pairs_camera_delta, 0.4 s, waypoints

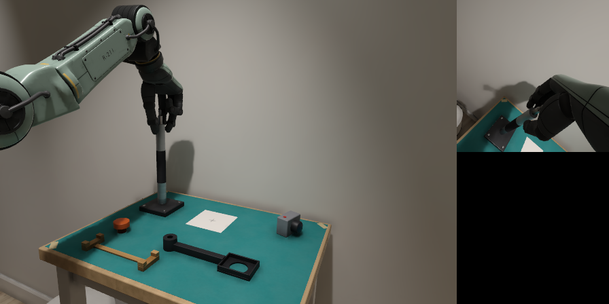R -180 -68 799, -2 98 22, 32 -20 92, 25, tips 19 34 148, 31 78 150, 8 78 150, -13 50 75. Camera 347, 3 -98 -22

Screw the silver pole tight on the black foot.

position x=+1 y=+0 z=+1 rotation rx=+0.9 ry=-34.6 rz=-7.7 thumb thumb_x=+0 thumb_y=-1 thumb_z=+0 index index_x=+0 index_y=-1 index_z=+0 middle middle_x=+0 middle_y=+0 middle_z=+0 ring ring_x=+0 ring_y=-1 ring_z=+4
